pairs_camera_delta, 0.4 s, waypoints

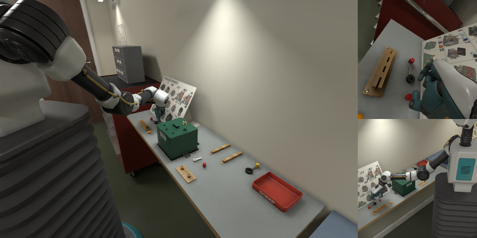R -138 7 1108, 1 88 47, -27 -45 85, 13, tips 17 27 107, 17 67 108, 6 43 74, -10 40 67, -21 39 60. Base. Camera 1333, -3 -90 -44

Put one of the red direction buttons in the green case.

position x=+3 y=+27 z=+9 grip=-7 thumb thumb_x=+0 thumb_y=+5 thumb_z=+0 index index_x=+0 index_y=-5 index_z=+0 middle middle_x=-1 middle_y=+0 middle_z=+0 ring ring_x=+0 ring_y=+0 ring_z=-1 little little_x=+0 little_y=-1 little_z=+0 | base forward=+0 left=+0 turn_left=+0.0
